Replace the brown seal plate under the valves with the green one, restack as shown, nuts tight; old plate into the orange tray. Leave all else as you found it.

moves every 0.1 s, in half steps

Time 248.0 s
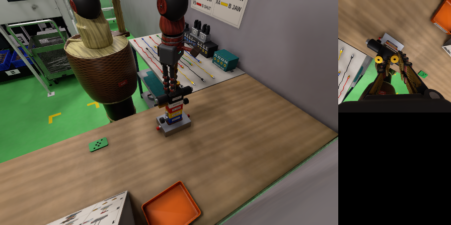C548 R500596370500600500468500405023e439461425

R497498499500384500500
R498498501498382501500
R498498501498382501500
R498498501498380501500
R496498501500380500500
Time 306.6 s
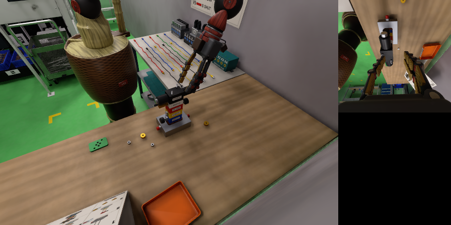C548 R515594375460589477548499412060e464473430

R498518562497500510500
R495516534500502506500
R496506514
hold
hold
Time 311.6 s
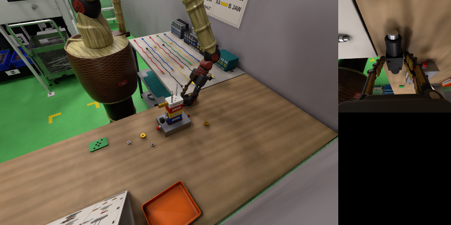C548 R520656417456587476548500412061e491509446

hold
hold
R496498501
hold
hold
hold
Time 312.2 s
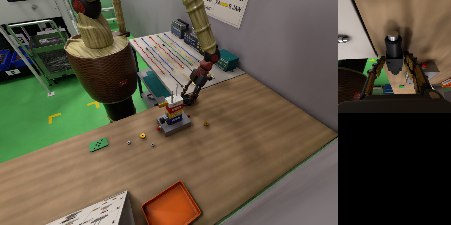C548 R520656417456587476548500412061e491509446

R496482499
R496464499
R497440499
R495424498
R493406486
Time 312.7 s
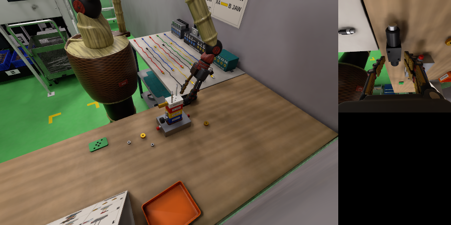C548 R520644416456587476548500412061e488501446

R486396471
R484394453
R481398439
R483406426
R484414419
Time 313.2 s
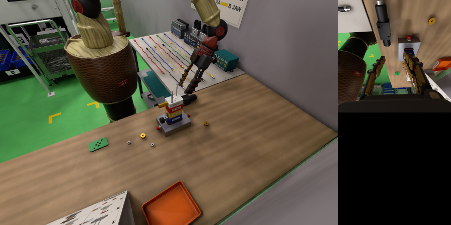C548 R516620402457587476548500412061e477485441

R486424410
R486434405
R486450416
R487466437
R492480465
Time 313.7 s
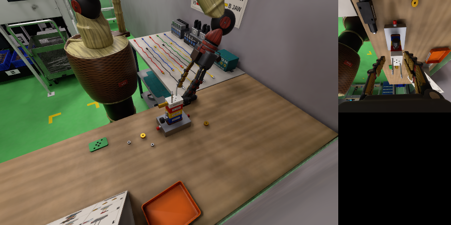C548 R514607382456587477547500412061e470479432

hold
R497496499
hold
hold
hold
hold
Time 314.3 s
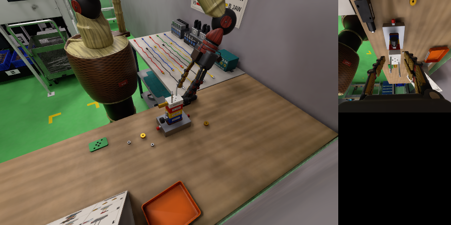C548 R514607382456587476547500412061e470479432

R483508493
R472520486
R459530480
R461528480500500500473
R462526482
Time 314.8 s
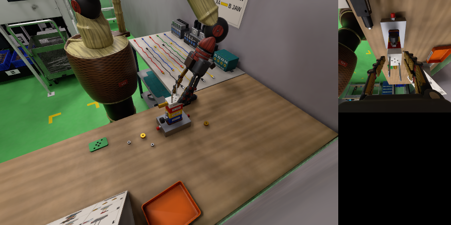C548 R507613378456587477547500412061e469480429

R469522485
R482512491499498498500
hold
hold
R496496501
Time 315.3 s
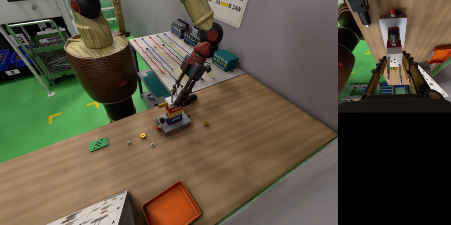C548 R504616376457587476548500412046e468481428

hold
hold
hold
hold
hold
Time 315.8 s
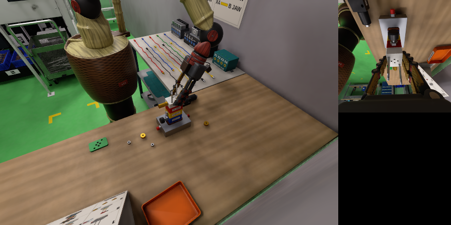C548 R504616376457587476548500412045e468481428

R494496500
hold
Re514504493
hold
hold
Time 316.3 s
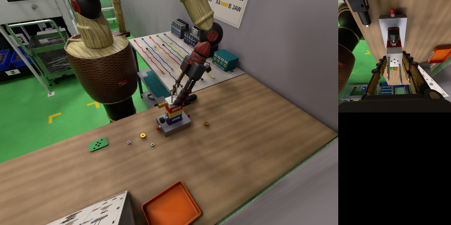C548 R504616376457587476548500412045e468480427

hold
R494472500
R494444500
R494410500
R494392500
R494392500
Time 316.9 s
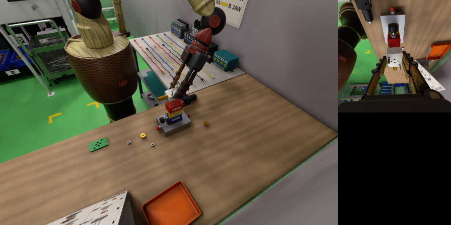C548 R504603376457587476548500412045e462472430

R498408501
R515432506
R540448511
R576466522
R598484532
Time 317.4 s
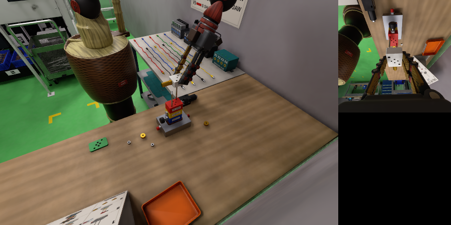C548 R511588378457587476548500412045e462469434

R603514540
R593542542
R576568543
R563580542
R550590540
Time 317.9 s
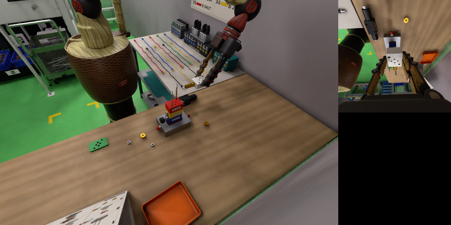C548 R534600389456587476548500412045e479485436

R545596537
R538602536
R533606533
R526608531
R521608529
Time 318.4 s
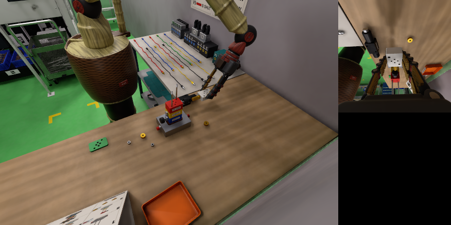C548 R545627398456587476548500412045e492505438

R516608528
R513606525
R509592520
R502574512499500498516
R499548504
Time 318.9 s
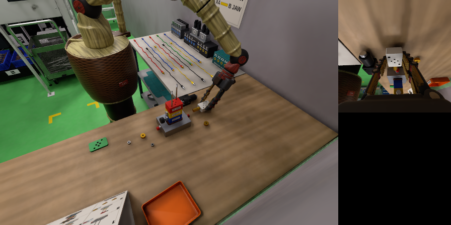C548 R548653403456587476548500412045e499525440

R496526501
R498506501
hold
hold
hold
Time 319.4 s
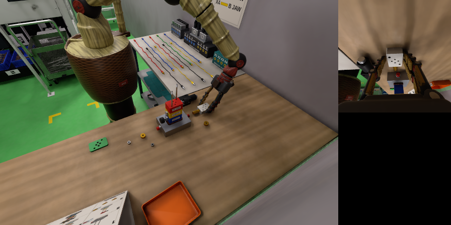C548 R548657404457587476548500412061e499528440

hold
R496498499
hold
hold
R496488499
R496474499
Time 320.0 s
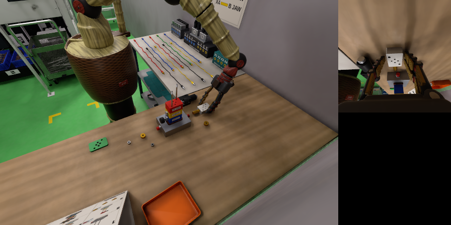C548 R548656403457587476548500412061e499528440

R496458499
R494444500
R485428494
R474414486
R459412474
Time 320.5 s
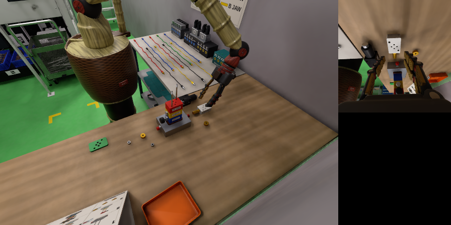C548 R545641402457587476548499412061e495515440

R448416465
R435426459
R431432454
R427438454
R423442455
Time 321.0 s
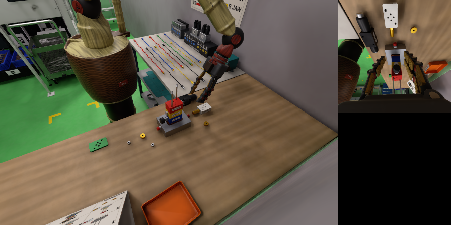C548 R529624391457587476548499412061e484496435

R423444455
R425448456
R436456463
R455466473
R474478486
